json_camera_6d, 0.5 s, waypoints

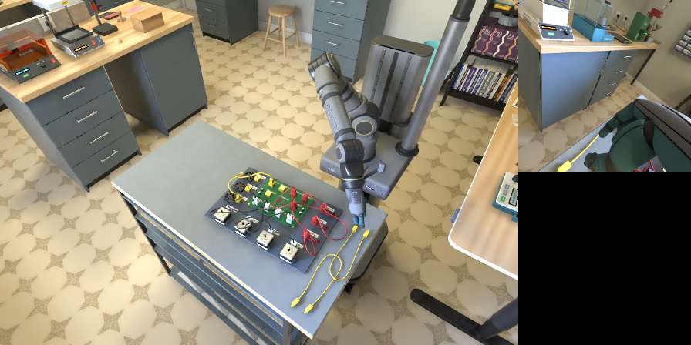R 312 141 934, 41 63 66, -29 78 -56, 15, tips 13 20 104, 13 59 105, 6 37 63. Base. Camera 1758, -5 -68 -73
{"arm": {"position": [0.312, 0.141, 0.934], "rotation": [0.864, -0.033, -0.502, -0.294, 0.776, -0.557], "gripper": 0.015, "thumb": [0.013, 0.020, 0.104], "index": [0.013, 0.059, 0.105], "middle": [0.006, 0.037, 0.063]}, "base": [0.000, 0.000, 0.000]}

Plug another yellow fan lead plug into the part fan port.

{"arm": {"position": [0.311, 0.165, 0.937], "rotation": [0.776, -0.567, -0.277, 0.307, 0.723, -0.618], "gripper": 0.015, "thumb": [0.013, 0.020, 0.104], "index": [0.013, 0.058, 0.105], "middle": [0.006, 0.037, 0.063]}, "base": [0.000, 0.000, 0.000]}
